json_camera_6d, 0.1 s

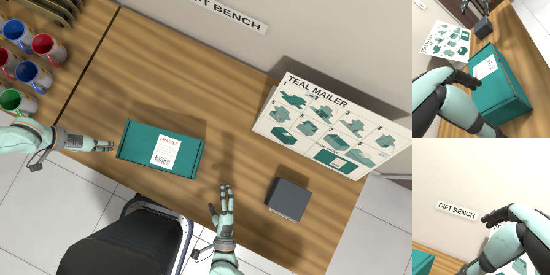R 32 174 862, -24 -74 63, 37 -67 -64, 81, tips 13 -11 103, 18 90 104, 3 89 105. L -333 29 872, 0 11 99, -100 -1 0, 81, tips 13 11 103, 17 -87 105, 4 -89 105. Base. Camera 1090, -1 -11 -99
{"right": {"position": [0.032, 0.174, 0.862], "rotation": [-0.896, -0.083, -0.437, 0.374, -0.672, -0.639], "gripper": 0.081, "thumb": [0.013, -0.011, 0.103], "index": [0.018, 0.090, 0.104], "middle": [0.003, 0.089, 0.105]}, "left": {"position": [-0.333, 0.029, 0.872], "rotation": [-0.015, 0.994, -0.113, -1.000, -0.014, 0.003], "gripper": 0.081, "thumb": [0.013, 0.011, 0.103], "index": [0.017, -0.087, 0.105], "middle": [0.004, -0.089, 0.105]}, "base": [0.000, 0.000, 0.000]}

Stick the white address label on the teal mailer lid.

{"done": true}
